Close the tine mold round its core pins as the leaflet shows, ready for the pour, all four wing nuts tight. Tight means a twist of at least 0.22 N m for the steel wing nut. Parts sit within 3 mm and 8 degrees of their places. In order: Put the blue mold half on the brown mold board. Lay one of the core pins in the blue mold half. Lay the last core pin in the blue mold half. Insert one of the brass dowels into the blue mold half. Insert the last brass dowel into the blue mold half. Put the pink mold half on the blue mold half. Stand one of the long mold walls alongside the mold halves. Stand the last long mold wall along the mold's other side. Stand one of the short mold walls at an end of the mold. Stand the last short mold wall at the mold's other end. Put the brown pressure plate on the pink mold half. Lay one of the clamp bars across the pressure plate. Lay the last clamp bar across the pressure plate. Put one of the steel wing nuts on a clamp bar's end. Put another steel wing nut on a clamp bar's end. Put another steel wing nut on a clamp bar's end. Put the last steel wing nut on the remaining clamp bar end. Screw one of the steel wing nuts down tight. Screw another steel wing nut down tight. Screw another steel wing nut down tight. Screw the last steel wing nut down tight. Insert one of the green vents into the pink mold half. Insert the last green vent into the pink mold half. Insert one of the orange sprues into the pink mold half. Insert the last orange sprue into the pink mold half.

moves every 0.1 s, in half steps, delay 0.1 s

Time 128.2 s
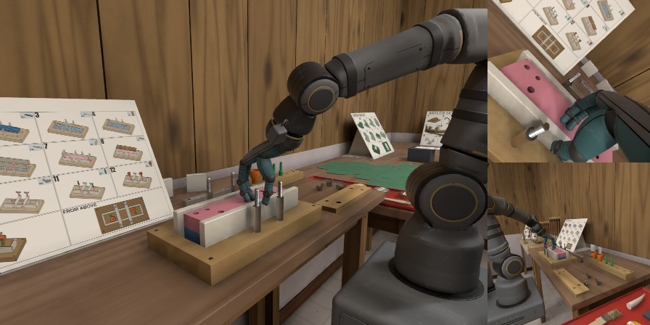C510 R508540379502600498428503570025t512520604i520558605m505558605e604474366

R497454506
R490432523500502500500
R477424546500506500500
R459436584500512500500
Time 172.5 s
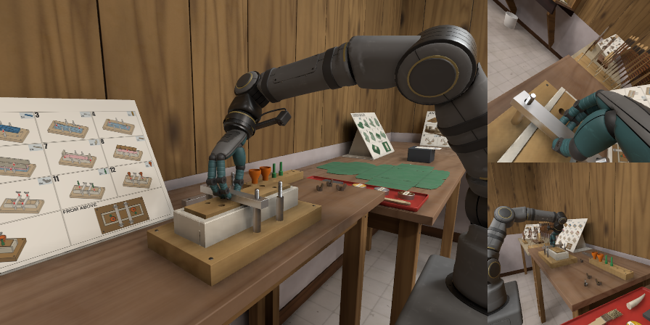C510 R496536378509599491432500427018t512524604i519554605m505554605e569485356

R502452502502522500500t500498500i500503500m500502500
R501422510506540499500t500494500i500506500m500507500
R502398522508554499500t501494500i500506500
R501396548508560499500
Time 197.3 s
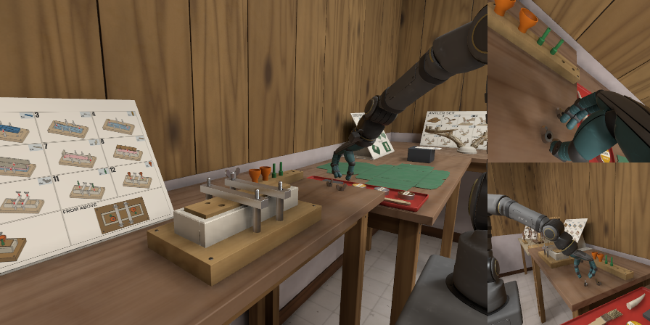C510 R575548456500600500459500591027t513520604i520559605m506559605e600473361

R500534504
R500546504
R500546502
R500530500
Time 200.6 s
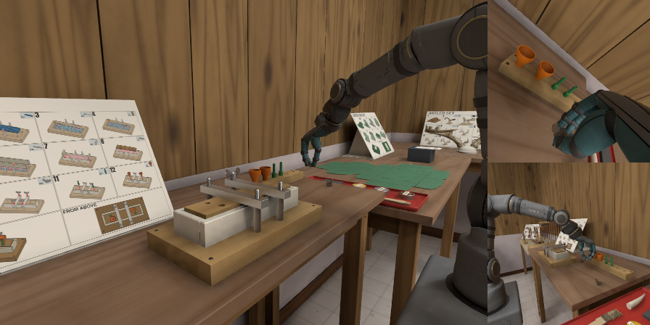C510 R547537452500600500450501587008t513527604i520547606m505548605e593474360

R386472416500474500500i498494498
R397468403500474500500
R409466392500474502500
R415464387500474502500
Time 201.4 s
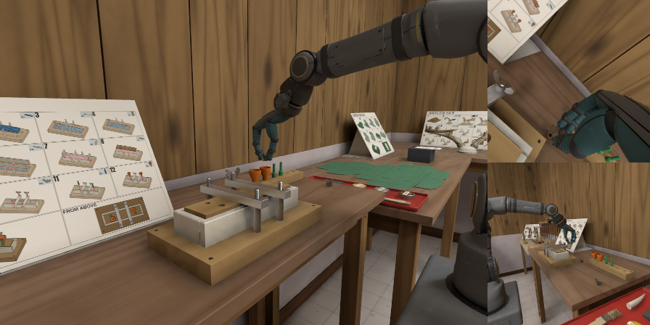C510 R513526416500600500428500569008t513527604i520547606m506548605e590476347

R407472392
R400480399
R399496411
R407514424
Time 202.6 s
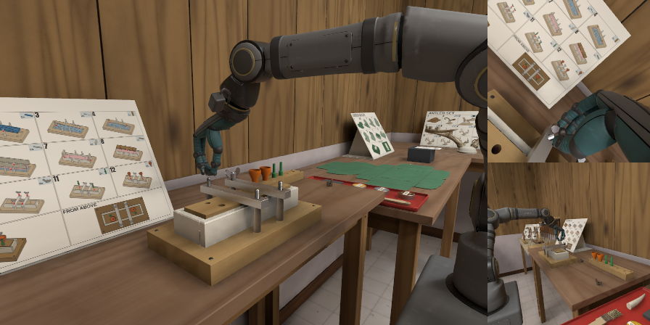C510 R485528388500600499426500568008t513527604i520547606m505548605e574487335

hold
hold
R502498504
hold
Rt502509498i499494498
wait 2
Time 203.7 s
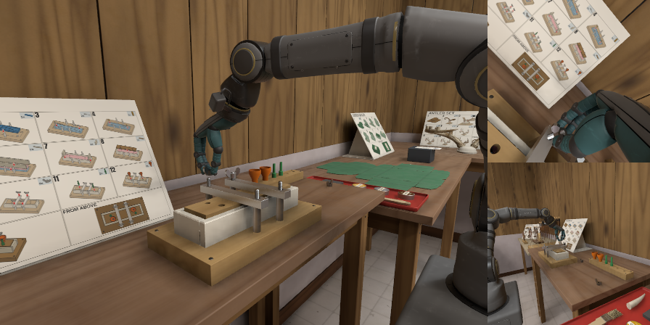C510 R485528388500600500426500568008t513527605i520547606m505548605e575487335

R498504502
R500508504502500504500
R502510504
R502512502
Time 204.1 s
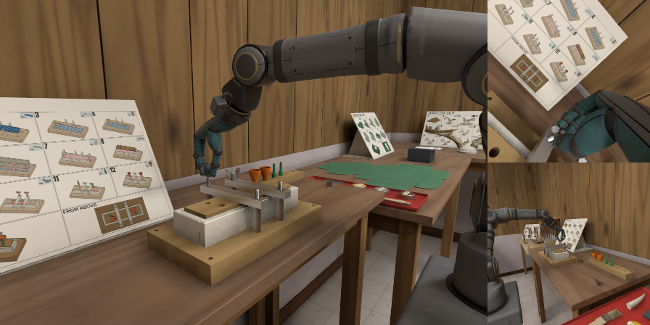C510 R484529389497600501426497568008t513527604i520547606m505548605e575487334

R500512500
R500514500
R502512502t502510497i498493497
R502512502
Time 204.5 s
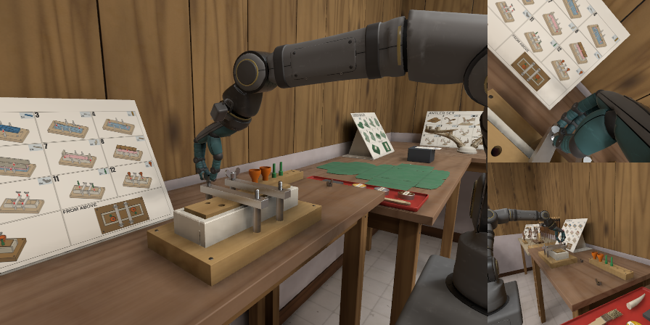C510 R484531389496600501426496568008t513527604i520547606m505548605e576487333

R502510502
hold
hold
R502498502
hold
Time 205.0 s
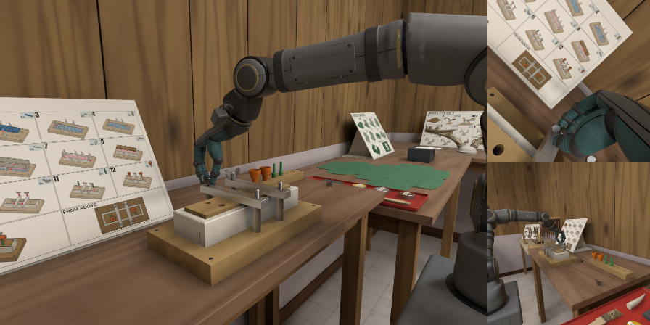C510 R484533389496600501426496568008t513528604i520547605m505548605e575487333

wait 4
R502500502t501506499i499496499m500497499
Rt500501500i500499500m500499500
Rt500499500i500501500m500501500
Rt500498500i500501500m500502500
Rt500498500i500502500m500502500
Rt500497500i500502500m500503500
Rt500493500i500511500m500509500
Rt500495500i499509499m500508500
hold
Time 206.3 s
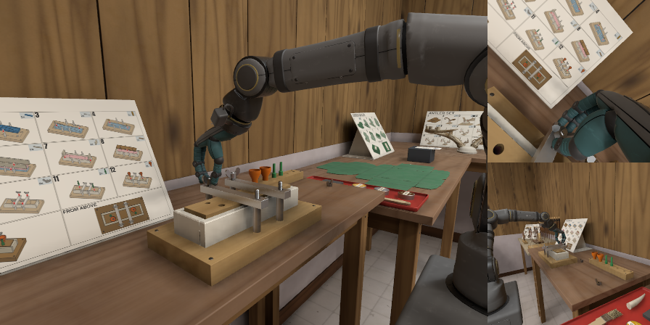C510 R485533389496600501426496568018t513523605i521553606m505554605e575487333

hold
hold
hold
R502490502
R502472502
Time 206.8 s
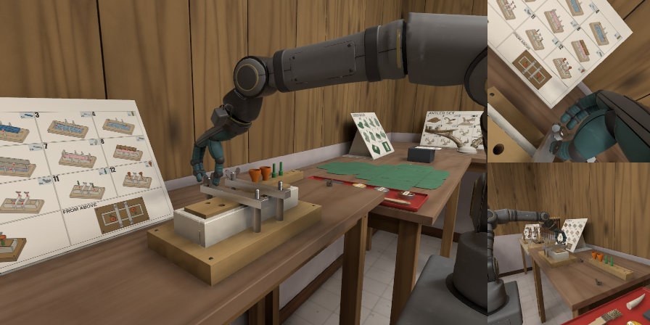C510 R485533389496600501426496568027t512520605i520559605m505559605e575487333

R502448502
R502430504
R511426515
R531436533
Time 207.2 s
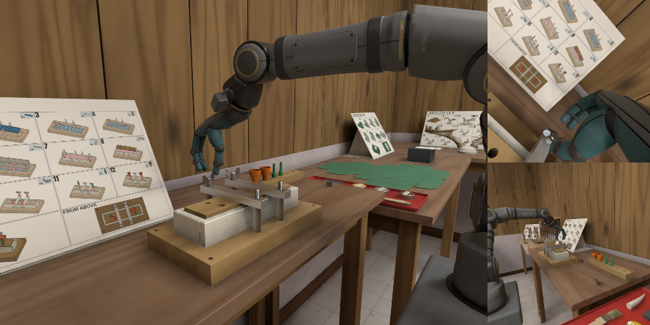C510 R485526389496600501426496568027t512520605i520559605m505559605e576486334

R556454558
R582474581
R599490597
R608504604
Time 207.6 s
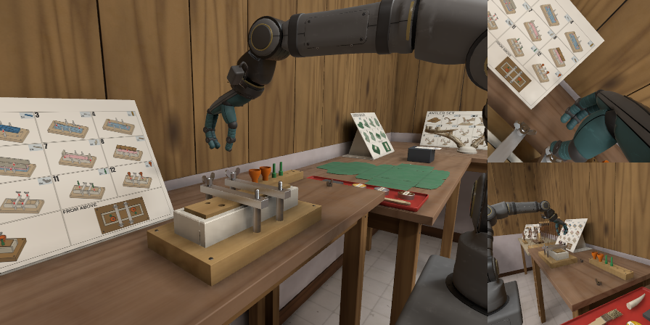C510 R493516397496600501426496568027t512520605i520559605m505559605e581482338

R610514606
R610520604498500496500
R610522604e540482538
R612524602499500494500e532486538
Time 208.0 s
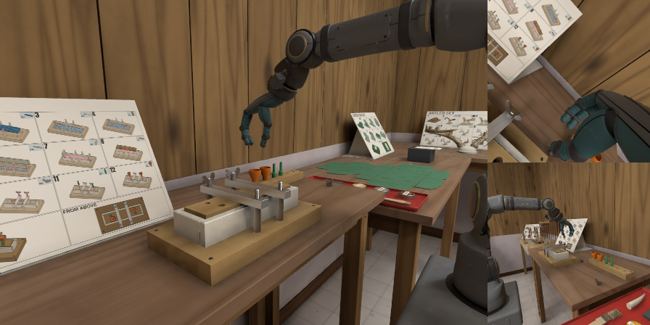C510 R511518415496600501426496567027t512520605i520559605m505559605e592476345

R612526602e528488537
R612528600498500496500e528490543
R612528600498500496500
R612526600
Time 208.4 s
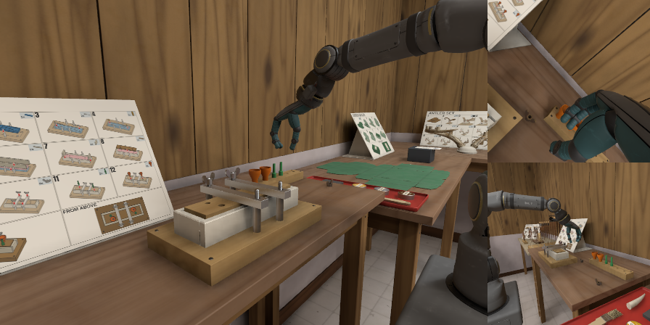C510 R531522432498600500426499567027t512520605i520559605m505559605e597473352

R612524600
R610524602
R608530602
R604540599
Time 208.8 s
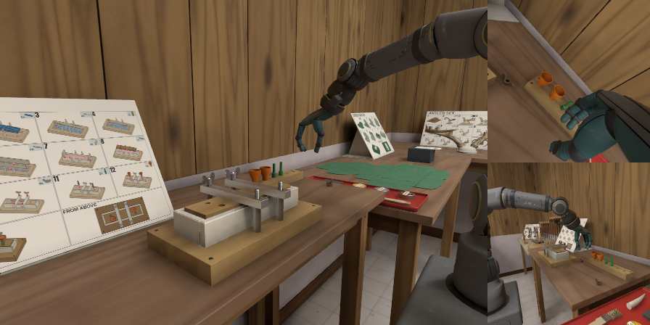C510 R550527450499600499426500567027t512520605i520559605m505559605e604472364

R593558588
R571578568e549520567
R546586543
R522580520
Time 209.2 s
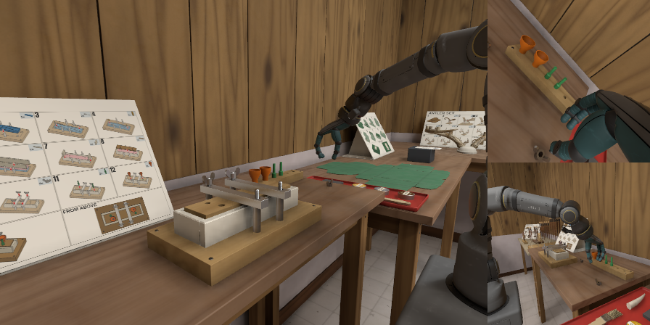C510 R567536465500600499426500567027t512520605i520559605m505559605e612475377

R507560507
R500534502
hold
R500502500
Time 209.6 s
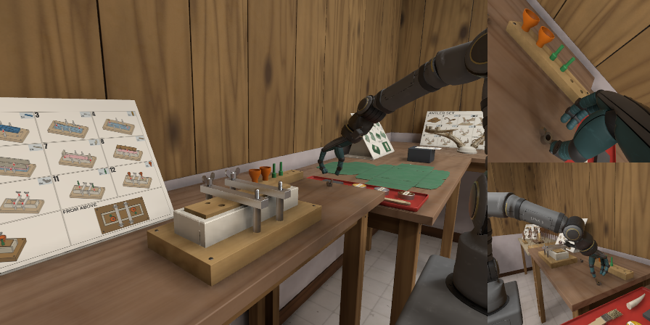C510 R570548468500600500426500567027t512520605i520559605m505559605e616477382

hold
hold
R498516500
R498534500
R500546502
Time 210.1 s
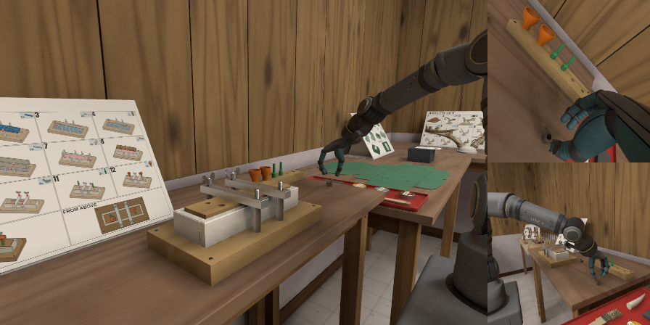C510 R570548468500600500426500567027t512520605i520559605m505559605e616477383

R500544502
R500530500
hold
R500504500
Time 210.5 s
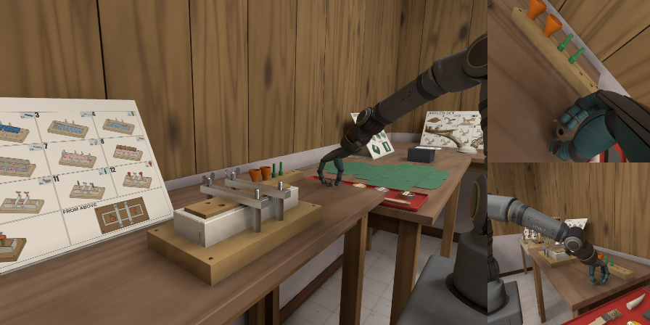C510 R570556468500600500426500567027t512520605i520559605m505559605e617479386

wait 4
R498500500
hold
hold
Rt500506500i500496500m500495500
hold
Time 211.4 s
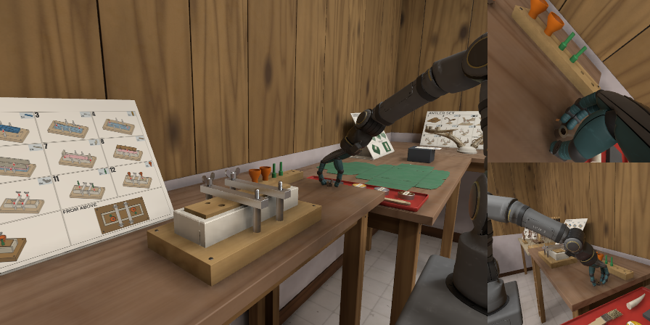C510 R570556468500600500426500567027t513520605i520559605m505559605e617479386

Rt500506500i500496500m500495500
Rt500506500i500496500m500495500
Rt500505500i500496500m500495500
Rt500506500i500496501m500495500
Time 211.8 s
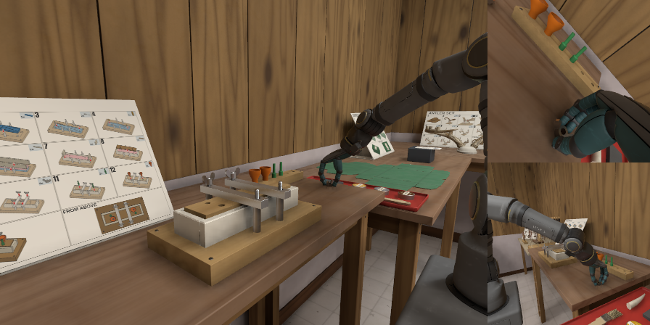C510 R570556468500600500426500567014t513527605i520554605m505552605e617479386

Rt500506499i500496500
Rt500501499i500494500m500500499
Rt500505498i500498499m500497498
Rt501510497i500497498m500495498
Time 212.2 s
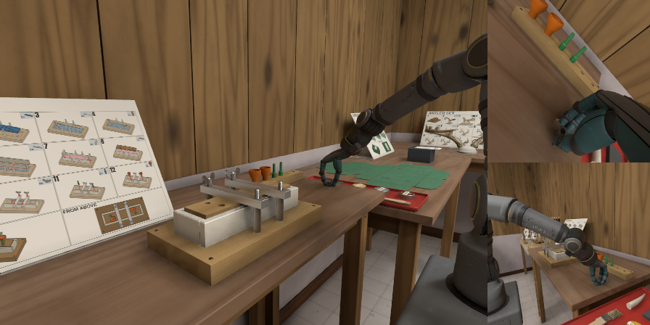C510 R570556468500600500426500567011t513527605i520551606m505551605e617479386

R500502500t501513496i499496498m500494498
hold
Ri499494498
Rt501511497
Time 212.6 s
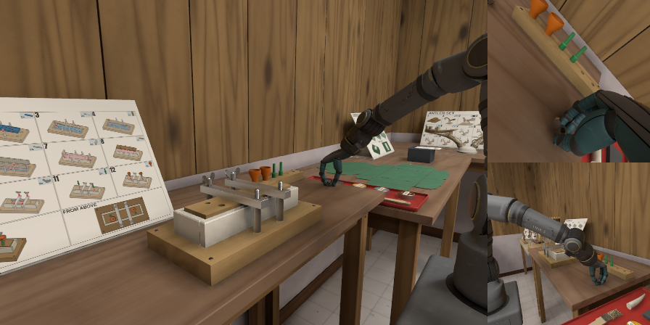C510 R570557468500600500426500567008t513529604i520551605m506549605e617479386

R498490500
R498470500
R483446492t501512496
R456430481
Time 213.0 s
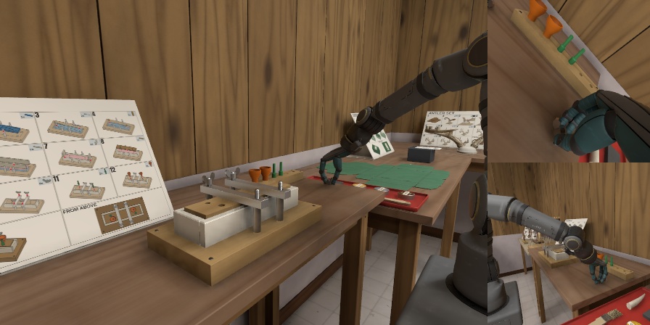C510 R570554468500600500426500567008t513529605i520551605m506549605e617478385

R423430462t502512496
R397436445
R384446432
R379454423
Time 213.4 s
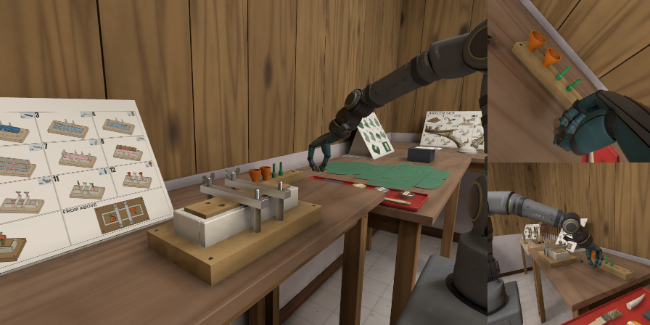C510 R556542461500600500426500567008t513530605i521551605m506549605e611475378

R384460414
R389462406500500500500
R396462395
R405462388
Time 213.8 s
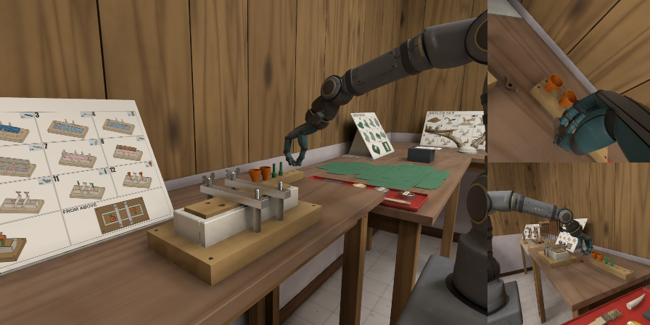C510 R536535445500600500426500567008t513530605i521551605m506549605e605473370

R418464379
R427466374e482500422
R435468369
R444470364
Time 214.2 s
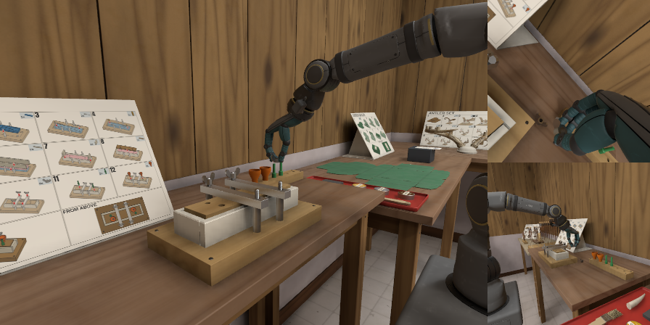C510 R522528424500600500426500567008t513530605i521551605m506549605e601472358

R452470360
R458472359
R465476356
R469480354
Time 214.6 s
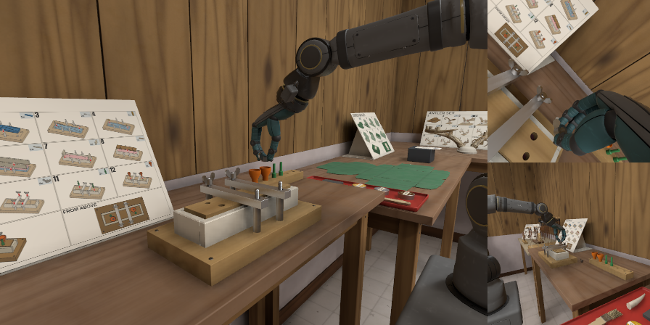C510 R513524399500600500426500567008t513530605i521551605m506549605e600475342

R472492358e519516450
R478506367e525506476
R483524394e523500494
R491538431i498493498e513500495
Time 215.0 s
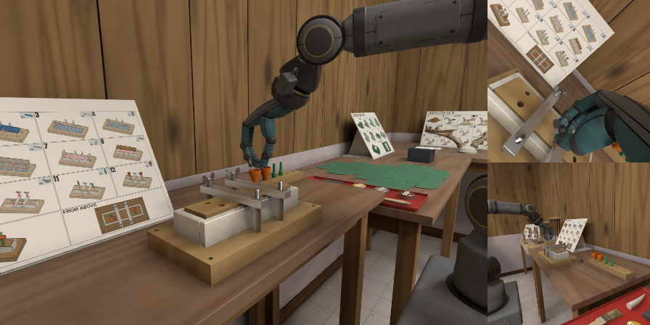C510 R509523374500600500426500567008t513530605i521551605m506549605e603478332

R496540465
hold
hold
hold
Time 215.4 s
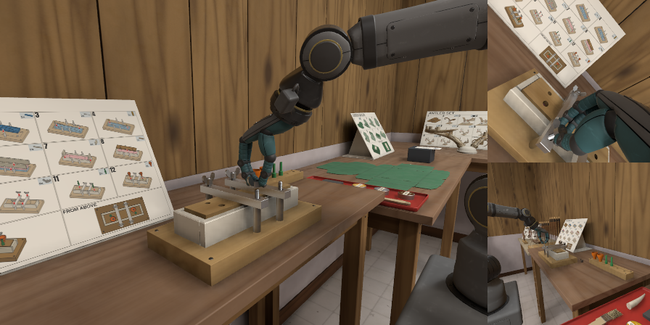C510 R508528367500600500426500567008t513530605i520551605m506549605e605478331

R500500502
hold
R500500502500500502500
R502500504499500506500
R504502504e512498505
R504506504500500504500
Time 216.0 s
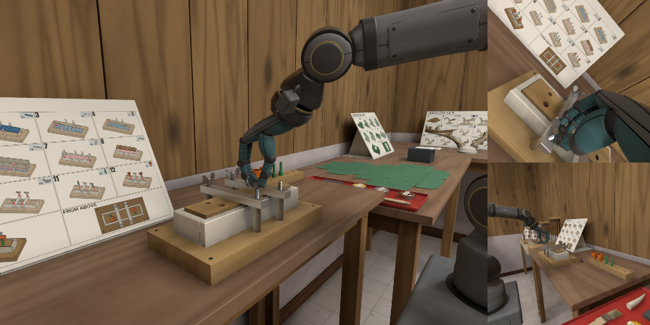C510 R508529367498600500426499567008t513530605i520551605m506549605e605478331

R502510504
R500512504
R500512502
R500512502
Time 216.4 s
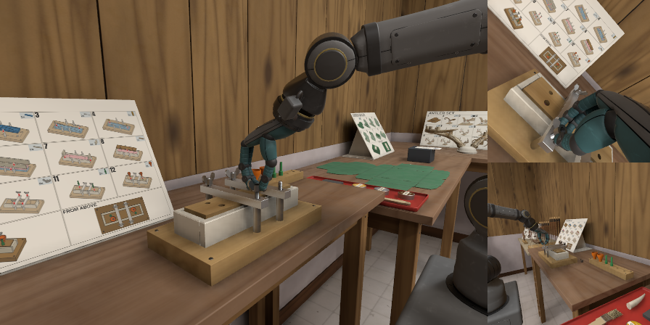C510 R508530368497600500426498567008t513530605i520551605m506549605e606478332

R502512502
R502512502
R500510502
R500506502
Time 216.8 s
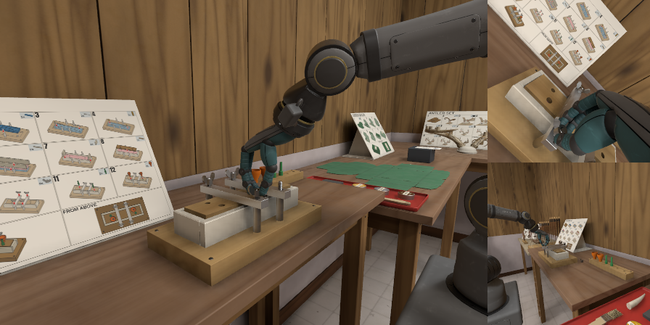C510 R508533368497600500426498567008t513530605i520552606m506549605e606478332

R500500502
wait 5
Rt501510497
Rt500505499i500497499m500498499
Rt500499500i500501500m500501500
hold
Rt500499500i500502500m500502500
Rt500498500i500502500m500502500
Rt500496500i500504500m500504500
Rt500493500i500505500m500506500
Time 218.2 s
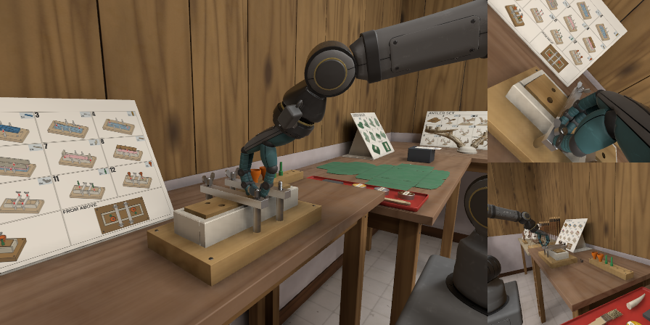C510 R508533368497600500426498567013t513527605i520554606m506552605e606478332

Ri500503500
hold
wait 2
R500498502
R500484502
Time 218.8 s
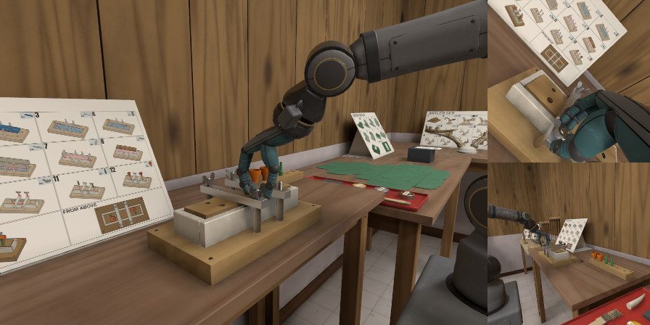C510 R508533368497600500426498567024t513521605i520558606m506558605e606478332

R500464502
R502440504
R501422508
R501424528498502500500
